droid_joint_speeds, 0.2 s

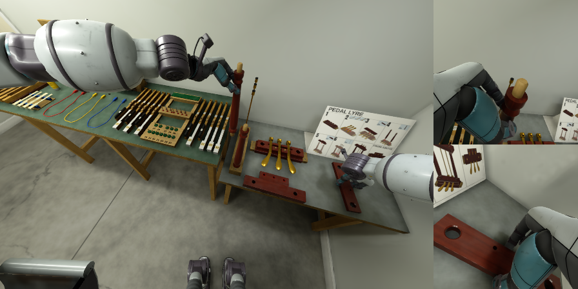R joints 88 75 -120 93 -133 69 -37, 471 -698 22, 1 -1 -100, -17 -99 0, 32, tips 21 21 153, 22 93 155, 9 54 82. L joints 113 47 -100 120 55 -34 106, 657 -52 477, -6 -73 -68, -100 7 1, 10, tips 23 -37 153, 24 -79 154, 9 -56 79. Torso joints 523. Base. Camera 157 2 789, 59 2 -81, 3 -100 0

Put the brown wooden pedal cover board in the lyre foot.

[0.08, 0.09, 0.07, 0.11, 0.05, 0.15, -0.05, 0.85, 0.000, 0.000, 0.000, 0.000, 0.000, 0.000, 0.000, 0.001, -0.009, 0.00, 0.00, 0.00, 0.00, 0.00, 0.00, 0.00, 1.00, 0.000, 0.000, 0.000, 0.000, 0.000, 0.000, 0.000, 0.000, 0.000, 0.000, 0.000, 0.000, 0.00]
